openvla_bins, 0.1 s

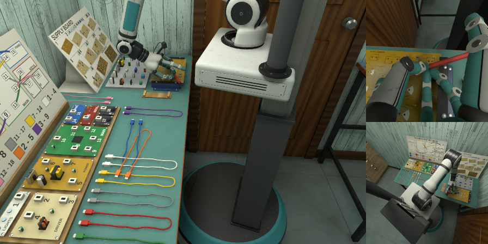R -48 -226 1278, 79 42 45, -47 88 0, 5, tips 0 -7 143, 94 -30 142, 4 13 146, -7 9 146, -93 -30 143. Base. Camera 1461, 1 -78 -62

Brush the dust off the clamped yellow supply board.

128 129 127 128 128 128 22 128 128 128 127 128 128 128 128 128 128 128 127 128 128 128 128 128 128
